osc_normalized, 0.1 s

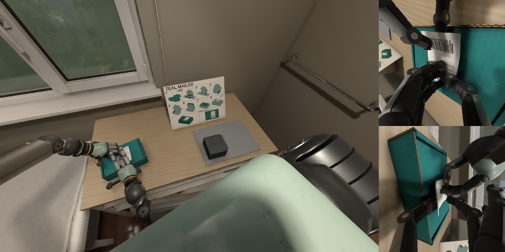R 536 124 99, 92 13 -37, 38 0 93, 18, tips 0 -18 144, 23 90 138, 0 17 147, -23 90 138. L 613 137 85, -1 -58 -82, 0 82 -58, 0, tips 0 3 143, 23 -3 146, 0 -9 148, -23 -1 146. Base. Head -30 52. Camera 118 -35 776, 53 -31 -79, -50 -87 0

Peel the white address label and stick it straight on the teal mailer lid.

[0.000, 0.000, 0.000, 0.000, 0.000, 0.000, 0.31, 0.000, -0.015, 0.000, 0.000, 0.017, -0.011, 0.000, 0.000, 0.000, 0.000, 0.010, -0.011, 0.000, 0.000, 0.000, 0.000, 0.000, 0.000, 1.00, 0.000, 0.000, 0.000, 0.000, 0.000, 0.000, 0.000, 0.000, 0.000, 0.000, 0.000, 0.000, 0.000, 0.000, 0.000, 0.000, 0.000]
